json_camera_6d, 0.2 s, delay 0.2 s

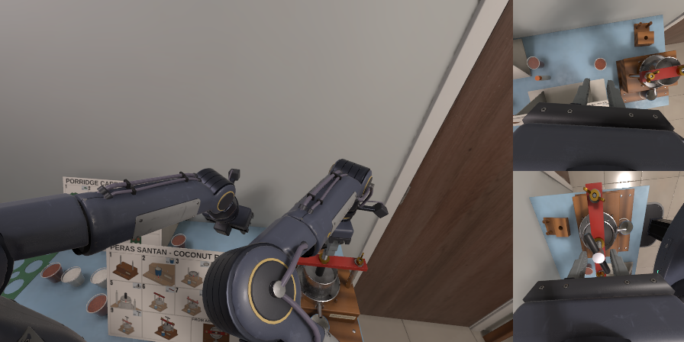R 197 196 589, 0 81 59, -10 58 -81, 42. L -55 157 604, 13 54 83, 94 21 -28, 32. Base. Camera 802, 0 -81 -59
{"right": {"position": [0.197, 0.196, 0.589], "rotation": [0.995, 0.056, -0.083, -0.099, 0.585, -0.805], "gripper": 0.042}, "left": {"position": [-0.055, 0.157, 0.604], "rotation": [0.323, -0.819, 0.475, 0.937, 0.206, -0.282], "gripper": 0.032}, "base": [0.000, 0.000, 0.000]}

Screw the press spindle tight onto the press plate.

{"right": {"position": [0.209, 0.152, 0.559], "rotation": [0.999, 0.019, -0.042, -0.044, 0.615, -0.788], "gripper": 0.042}, "left": {"position": [-0.055, 0.157, 0.604], "rotation": [0.322, -0.819, 0.475, 0.937, 0.206, -0.282], "gripper": 0.032}, "base": [0.000, 0.000, 0.000]}
